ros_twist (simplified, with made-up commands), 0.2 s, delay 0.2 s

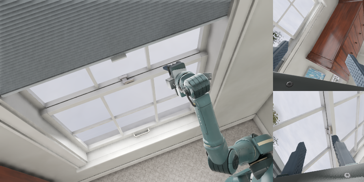R 316 -531 1543, 12 -73 -68, -5 68 -74, 50. L 371 251 1443, 47 -68 -56, 65 70 -30, 110. Camera 505 -84 2299, -6 -49 -87, -94 33 -12

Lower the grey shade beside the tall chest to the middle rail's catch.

right_twist: {linear: {x: 0.198, y: -0.030, z: 0.098}, angular: {x: -0.63, y: -0.06, z: 0.06}}
right_gripper: {position: 0.050}
left_twist: {linear: {x: 0.000, y: 0.000, z: 0.000}, angular: {x: 0.00, y: 0.00, z: 0.00}}
left_gripper: {position: 0.110}
